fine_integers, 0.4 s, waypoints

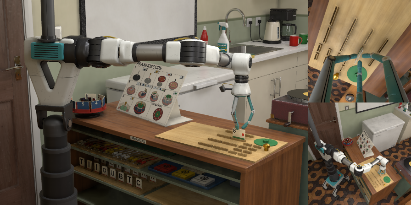R 304 -754 894, 0 1 -100, 90 -44 0, 18, tips 0 -15 199, 13 8 199, -13 8 199. Base. Camera -1827 -903 1543, 94 24 -25, 24 -97 0
30417,-75364,89409,-26599,-16632,-38,1781,0,-1528,19949,1335,794,19940,-1295,778,19938,0,0,0

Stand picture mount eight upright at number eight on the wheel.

30417,-75364,87809,-26552,-16705,85,1788,0,-1573,19906,1340,805,19935,-1245,851,19944,3,-53,9
